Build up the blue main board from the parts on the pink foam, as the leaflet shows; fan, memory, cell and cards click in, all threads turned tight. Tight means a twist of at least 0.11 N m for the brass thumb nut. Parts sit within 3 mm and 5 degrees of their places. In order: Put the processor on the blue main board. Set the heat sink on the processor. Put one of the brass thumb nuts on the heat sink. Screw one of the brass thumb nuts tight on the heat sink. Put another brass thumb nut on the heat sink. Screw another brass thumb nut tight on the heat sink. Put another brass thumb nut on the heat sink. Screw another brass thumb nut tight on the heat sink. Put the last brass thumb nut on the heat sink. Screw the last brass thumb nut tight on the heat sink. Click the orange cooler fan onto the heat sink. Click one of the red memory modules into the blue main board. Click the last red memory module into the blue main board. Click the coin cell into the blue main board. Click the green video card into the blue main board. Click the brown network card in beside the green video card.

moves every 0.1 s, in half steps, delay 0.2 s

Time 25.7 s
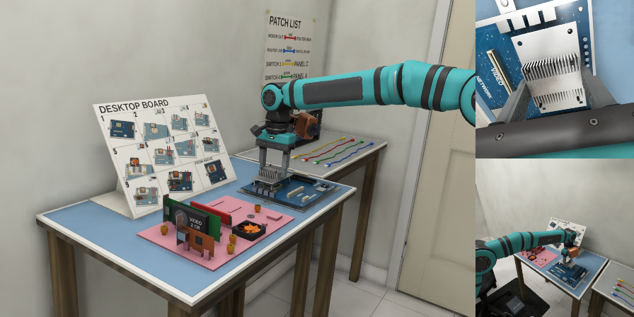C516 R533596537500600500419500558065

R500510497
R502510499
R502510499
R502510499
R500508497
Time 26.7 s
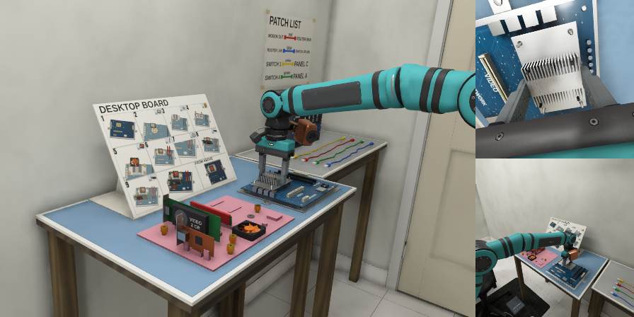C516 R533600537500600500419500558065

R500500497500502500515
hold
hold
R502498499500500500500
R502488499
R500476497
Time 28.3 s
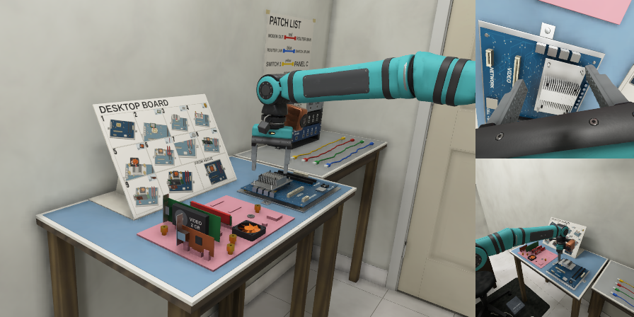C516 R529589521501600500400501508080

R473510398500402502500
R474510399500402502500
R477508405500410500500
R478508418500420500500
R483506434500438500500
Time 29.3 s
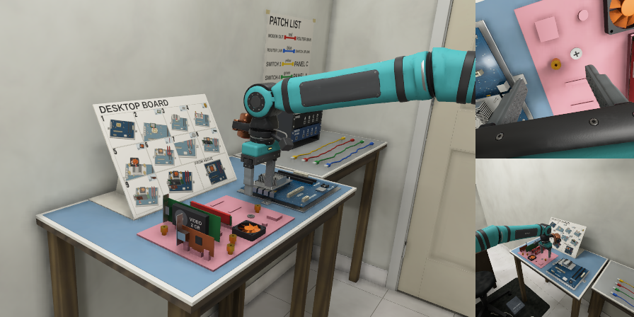C516 R520593491500600500441500419080

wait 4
R503498500
hold
hold
R503508500500500500460
R503520498500500500460
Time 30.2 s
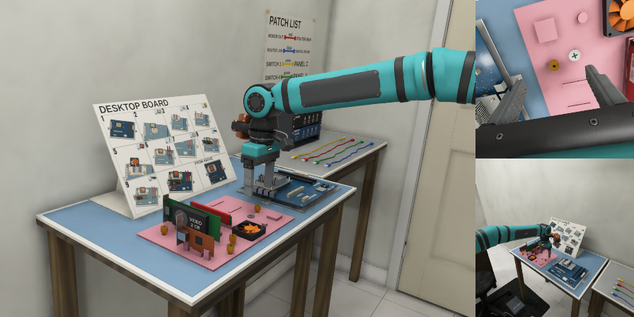C516 R520593491500600500442500419080

R504536499500500500460
R504546499500500500479
R503550500
R502548499
R502538499
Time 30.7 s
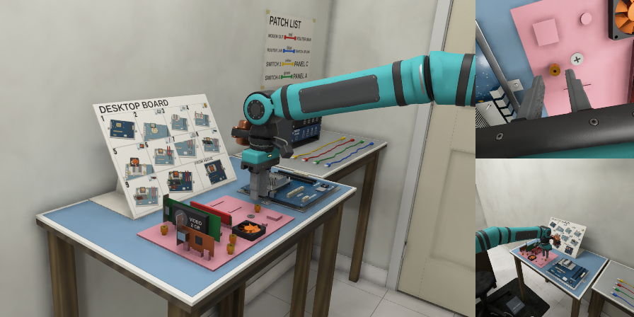C516 R521598491500600500442500419030

R502526499
hold
R502506499
hold
hold
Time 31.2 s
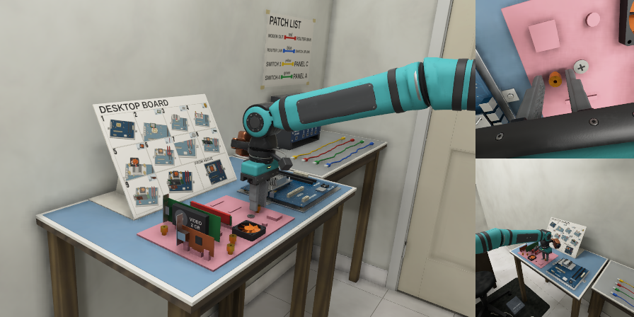C516 R521605491500600500442500419030

hold
hold
R502496499500500500470
hold
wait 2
R502492503500496500500
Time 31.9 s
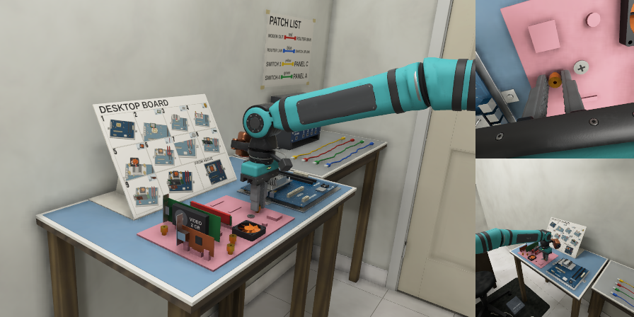C516 R521605491500600500442500419016

R505482507500490500500
R510472518500474500500
R517466529500454500500
R527462547500432500500
R534460563500410500500
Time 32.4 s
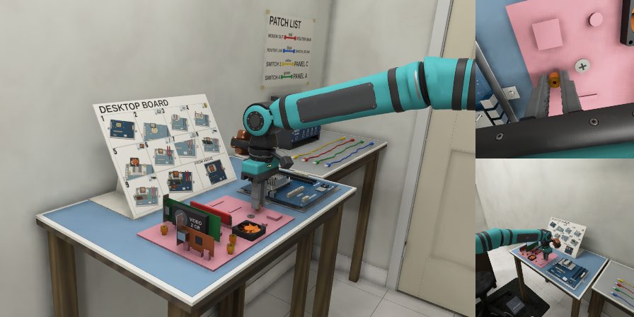C516 R521603492500600500445500416016

R540460574500392500500
R542462579500382500500
R545464582500378500500
R544464583500378502500
R544466583500378500500
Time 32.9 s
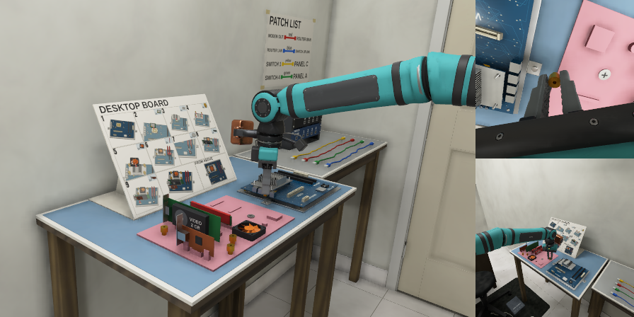C516 R527596505500600500507500400016

R544466582500376500500
R543466584500376500500
R545466585500376500500
R544468585500376500500
R545470583500376500500
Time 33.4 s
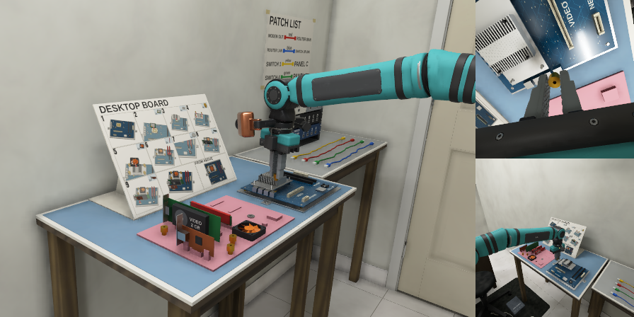C516 R535590521500600500577500436016

R544478583500376500500
R544492580501378497500
R539512573502390498500
R531538560502410498500
R523548541500436498500
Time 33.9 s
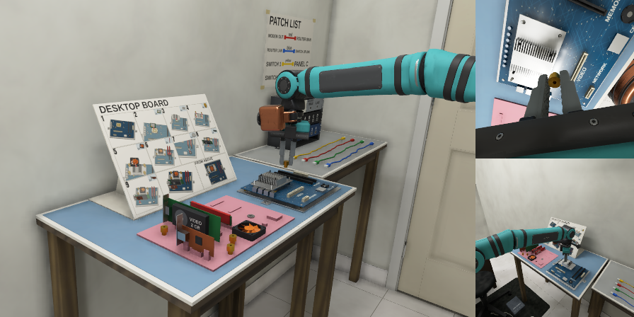C516 R544586537499600500599501511016

R514550523500462500500
R507538509500480500500
hold
hold
hold
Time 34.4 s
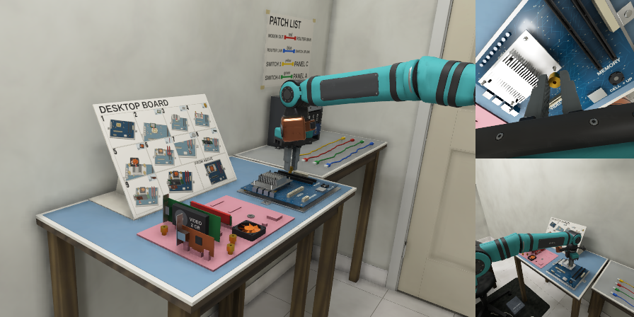C516 R547594543500600500590500544016

hold
R501498498
hold
R501500498
R499504497
R500508496
R500510496
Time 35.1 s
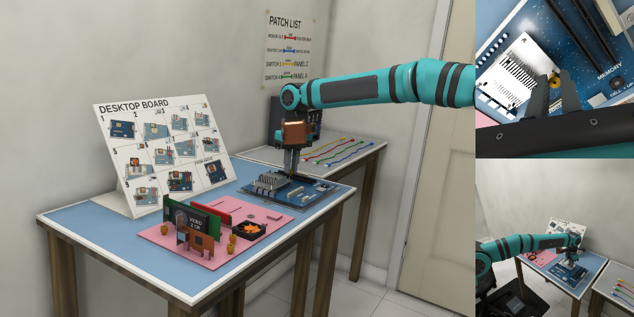C516 R547595544500600500589500546016

R499510497
R499510497
R501510498
R501508498
hold
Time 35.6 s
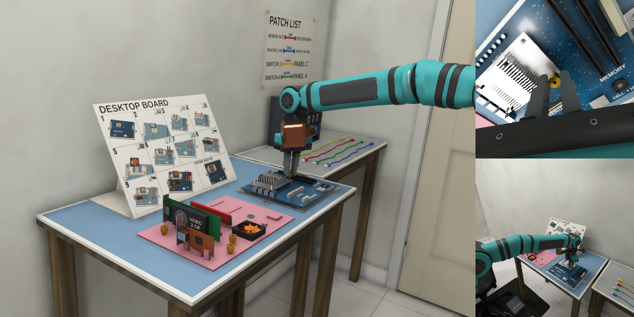C516 R547598544500600500589500546016

hold
hold
R501500498501544498500
R501500498501590498500
R502500496501630498500
R501500496500646500500
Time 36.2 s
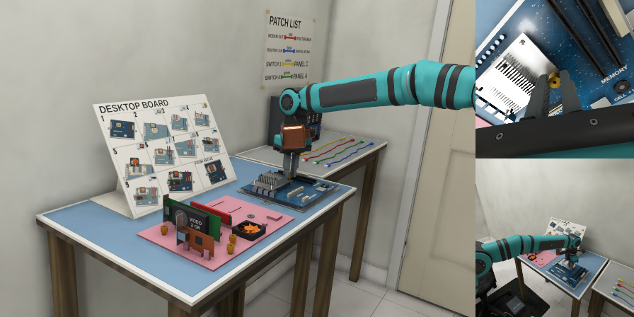C516 R547599544500600500592500538016

R501500496502654500500
R502498498502656500500
R501498498502656499500
R501498497500656500500
R500498497500656500500
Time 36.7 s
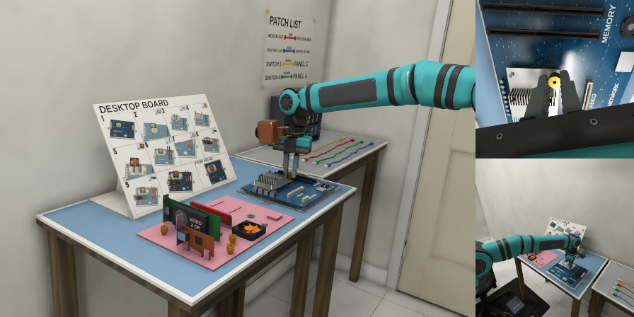C516 R547599544500600500585500447016

R500498497500656500500
R501498498500656500500
R501498498502656499500
R500498498502656498500
R500498498502656498500
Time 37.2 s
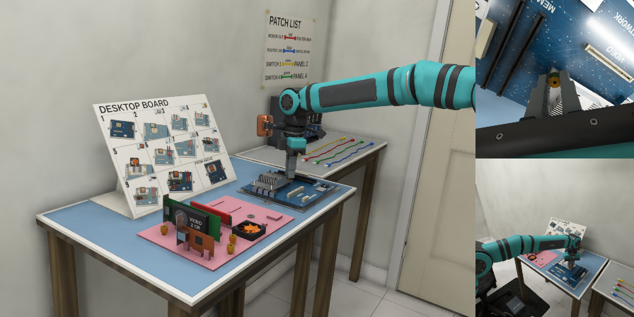C516 R547599544500600500510500401016

R501498497502656499500
R501498497502656499500
R500498497502656499500
R501498498501656498500
R501498498500656500500
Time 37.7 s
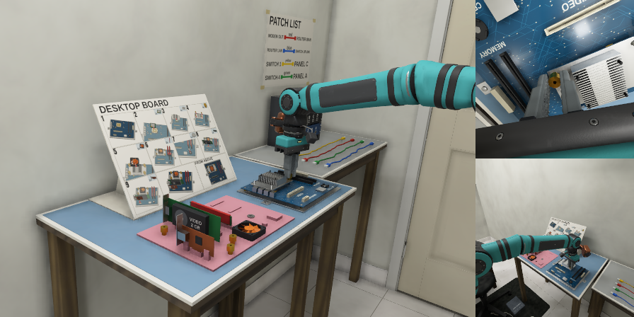C516 R547599544500600500421500439016

R500498498500656500500
R500498498500656500500
R502498498500656500500
R501498497500656500500
R501498497500656500500
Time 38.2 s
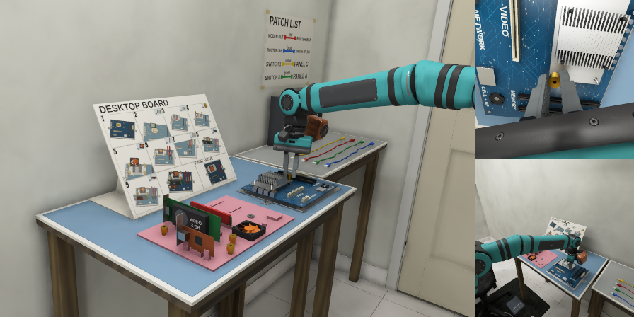C516 R547599544500600500411500545016

R501498499500656500500
R501498498500656500500
R501498498500656500500
R500498498500656500500
R502498498500636500500
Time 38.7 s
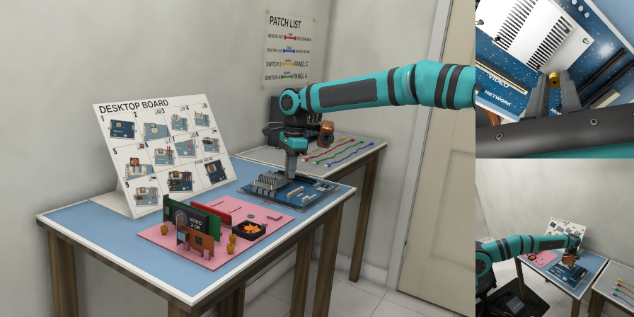C516 R547599544500600500492500600016

R501498498500594500500
hold
hold
hold
hold
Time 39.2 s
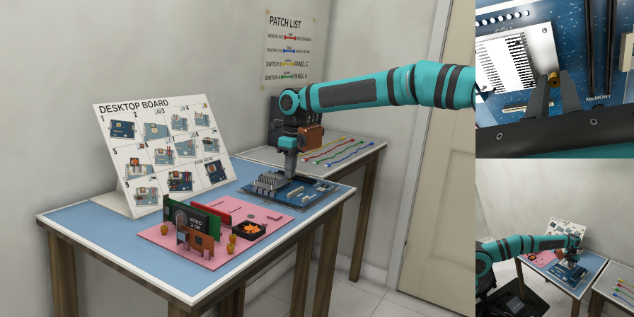C516 R547599544500600500557500582016

hold
R500498497500454500510
R500498497500410500505
R500498497500370500500
R501496497500352500500
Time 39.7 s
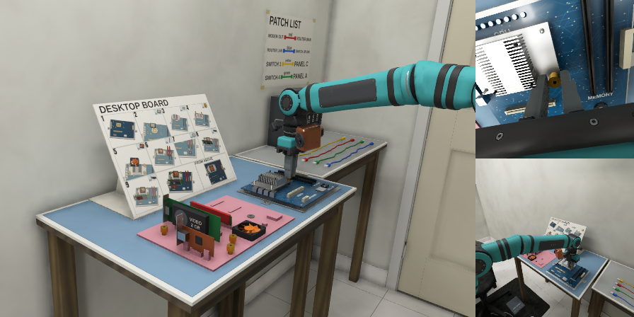C516 R547599544500600500557500582026

R501496497500346500500
R500496498500344500500
R500496498500344500500
R501498498500344500500
R501498498500344500500
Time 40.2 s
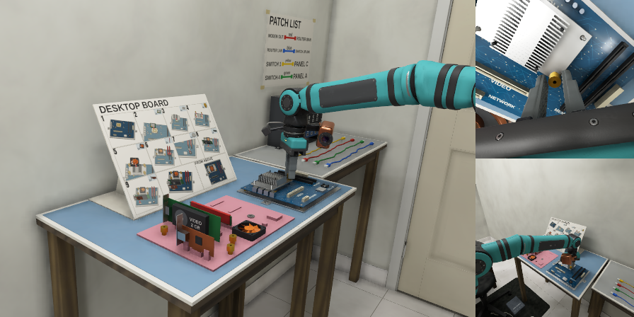C516 R547599544500600500460500592021

R500496497501344501500
R500496497501344502500
R501496497503344501500
R502496498502344500500
R500498498502344500500
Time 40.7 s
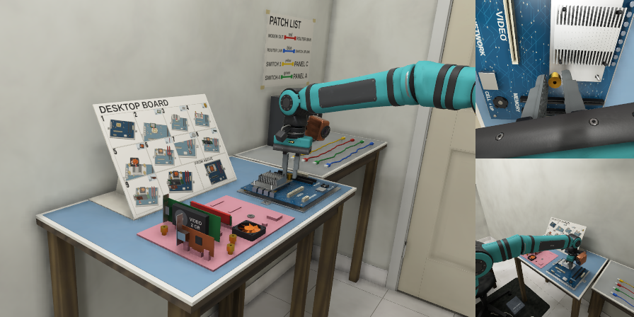C516 R547599544500600499403500524021

R500498498500344500500
R499498497500344500500
R499496497499344502500
R500496497499344501500
R501496497498344501500
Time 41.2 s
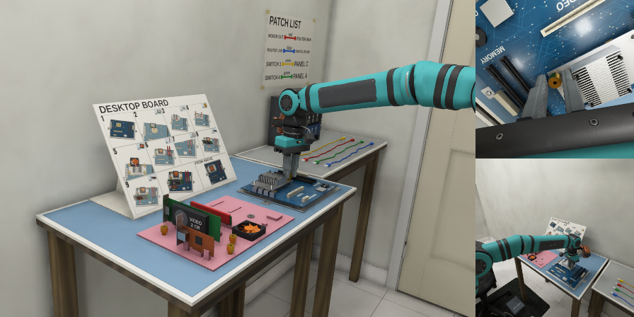C516 R547599544501600500428500430021

R501496497501346502500
R502496498500346502500
R500496498500344502500
R500498498500344500500
R501498498500344500500
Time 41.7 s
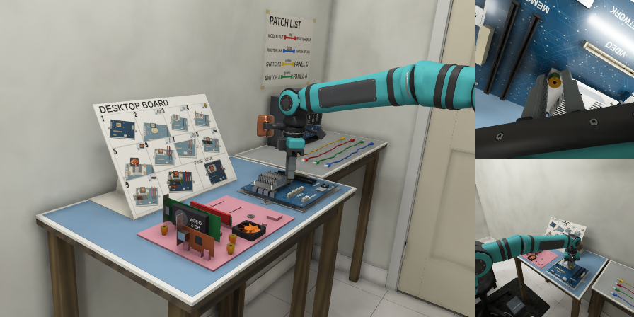C516 R547599544500600500521500402021

R501498498500344500500
R500496497499344499500
R501496497499344498500
R499498498499344498500
R500498498500364500500
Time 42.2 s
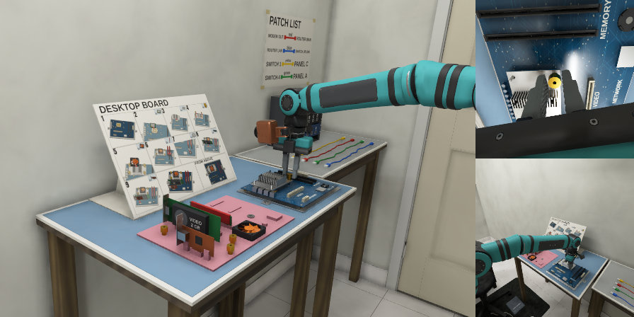C516 R547599544500600501594500467021

R500498498500408500500
R501496498500450500500
R502496496
hold
hold
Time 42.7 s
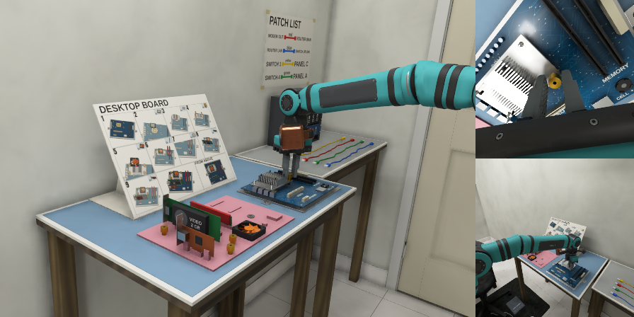C516 R547599544500600500589500545021

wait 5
R499496497
hold
hold
R499498497500546500479
R499498497500590500500
R499498497500630500500
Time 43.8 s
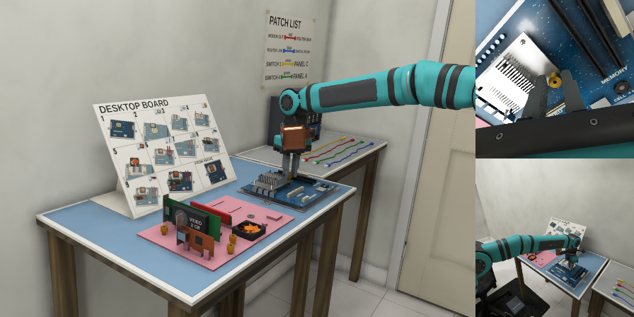C516 R547599544500600500590500544017

R499498497500648500500
R501498496500654500500
R500498496500656500500
R500498498500656500500
R501498497500656500500
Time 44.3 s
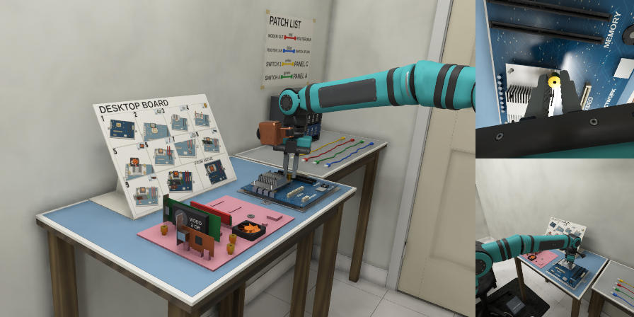C516 R547599544500600500590500456015

R500498497500656500500
R500498497502656501500
R500498496502656501500
R501498496503656499500
R500498496502656498500
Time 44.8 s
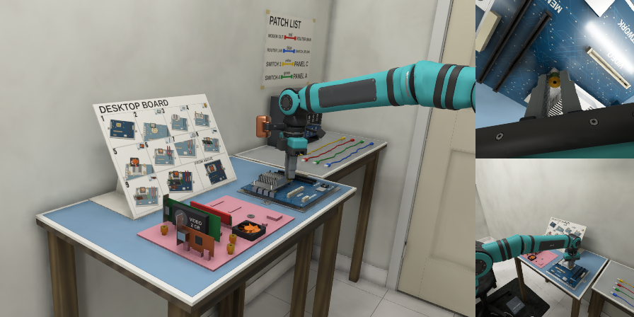C516 R547599544500600499520499402015

R500498496500656498500
R501498496500656500500
R500498496500656500500
R500498497500656500500
R501498496500656500500
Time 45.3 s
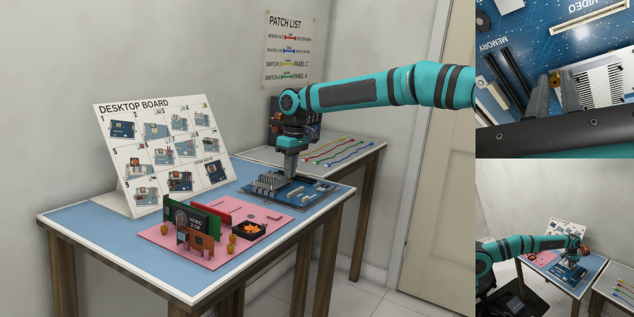C516 R547599544500600500420500440015

R500498496500656500500
R501498496500656498500
R500498496500656498500
R499498496500656498500
R501498497500656500500
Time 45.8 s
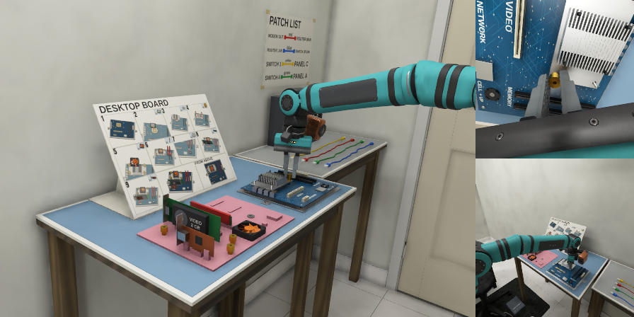C516 R547599543500600500407500536015

R501498497500656500500
R500498497500656500500
R500498496500656500500
R501498496499656502500
R501498496500656502500
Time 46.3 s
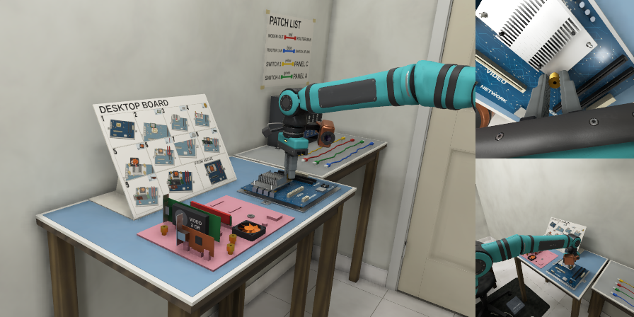C516 R547599544501600501482500598015

R500498496500634502500
R501498496498592500500
hold
hold
hold
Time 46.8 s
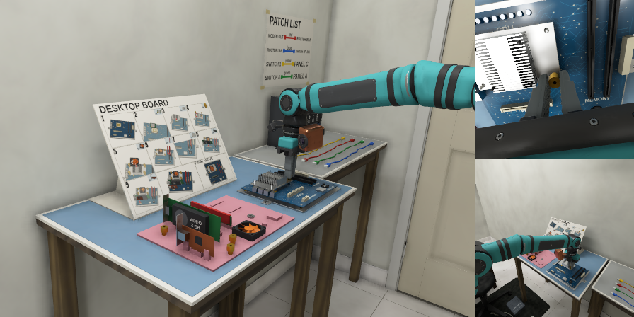C516 R547599544500600500555499584015

R500498497500502500500
hold
hold
hold
R500498497500454500510
R500498497500408500506
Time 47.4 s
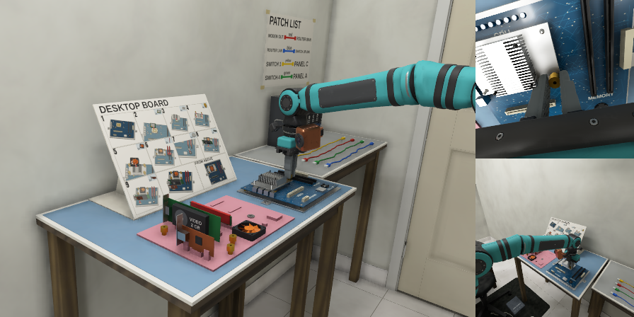C516 R547599544500600500559500581015

R500498497500370500500
R501498497500352500500
R501496497500348500500
R502498496500344500500
R500496496500344500500
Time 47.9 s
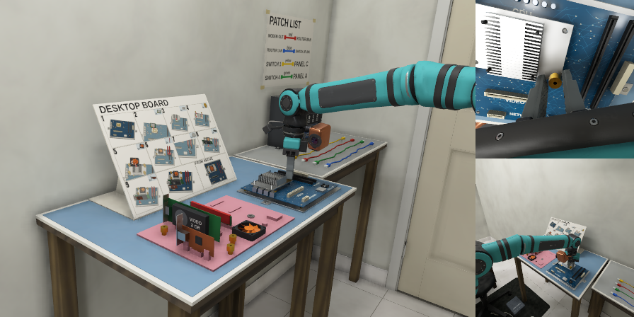C516 R547599544500600500500500600021

R501496498500344500500
R501496498500344500500
R501498499500344500500
R500498497501344502500
R499496498501344502500
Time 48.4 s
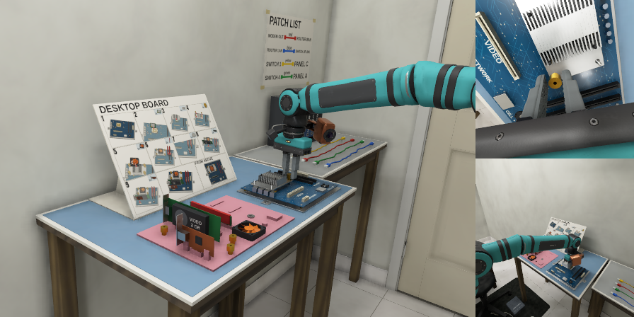C516 R547599543500600499415501553021

R500496498500344502500
R500496498502344502500
R500498498502344500500
R502496496502344501500
R501496496500344500500
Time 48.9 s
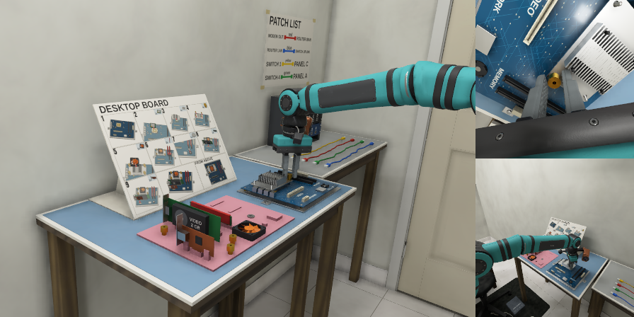C516 R547599544500600500411500455021

R500496497499344501500
R501498497498344501500
R501498497498344501500
R502498498500344500500
R500496498500344502500
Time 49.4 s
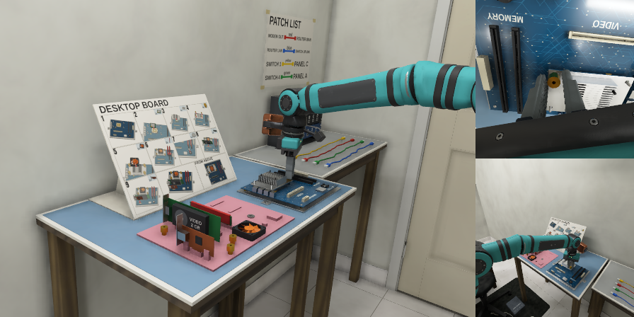C516 R547599543501600500481500402021

R501496498499344502500
R501496498499344502500
R501498498498344499500
R500498497499344499500
R501498497499344498500
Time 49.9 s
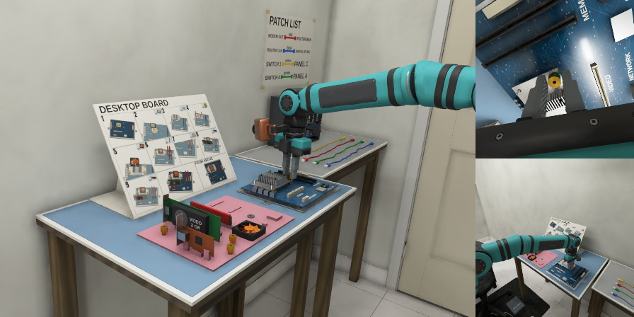C516 R547599543500600500580500441021

R499496498500344500500
R500496498500366500500
R500496498500408500500
hold
hold
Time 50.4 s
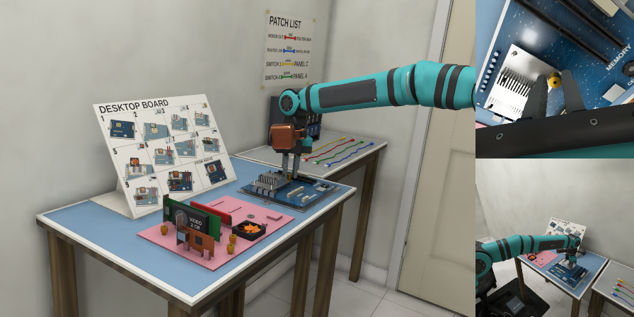C516 R547599543500600500594500533021

hold
hold
hold
R501498498500544500479
R501498498500590500500
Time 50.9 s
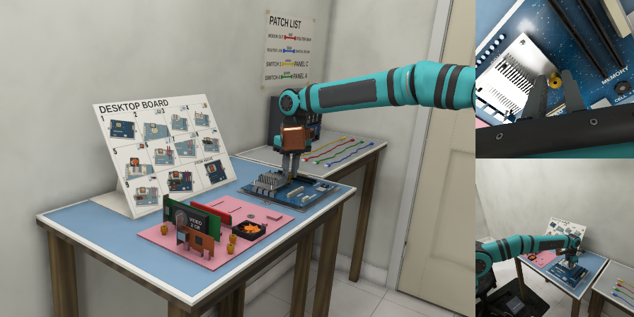C516 R547599544500600500589500546021

R499498497500630500500
R501498498500648500500
R500498498500654500500
R500498498500656500500
R499498498502656499500
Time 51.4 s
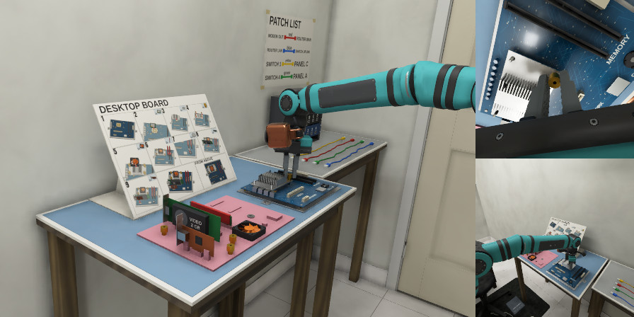C516 R547599544501600500600499495015

R501498497502656499500
R500498497502656499500
R500498497503656500500
R499498497503656499500
R501498498503656499500
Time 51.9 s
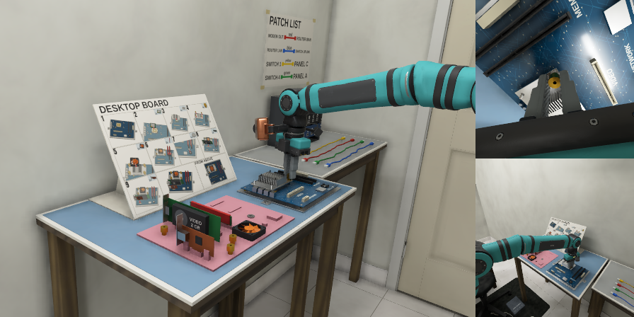C516 R547599544500600499539499408015

R500498498502656500500
R500498498502656500500
R501498498502656499500
R501498497502656499500
R500498497502656499500
